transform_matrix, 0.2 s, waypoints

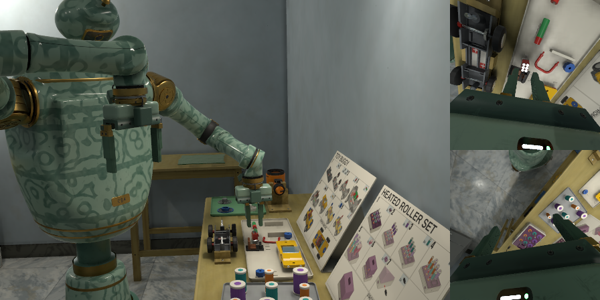R 387 -139 386, 0 0 -100, 0 100 0, 110. L 293 408 77, 2 0 -100, 68 73 1, 27. Base. Camera 1130 -748 569, -62 76 -17, 78 63 -4
right matrix: -1.000 0.001 -0.004 0.387 0.001 1.000 -0.001 -0.139 0.004 -0.001 -1.000 0.386; gripper: 0.110
left matrix: -0.730 0.683 0.024 0.293 0.683 0.730 -0.003 0.408 -0.019 0.014 -1.000 0.077; gripper: 0.027
base: 0.000 0.000 0.000

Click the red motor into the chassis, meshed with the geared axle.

left matrix: -0.730 0.683 0.017 0.292 0.683 0.730 -0.002 0.408 -0.014 0.011 -1.000 0.074
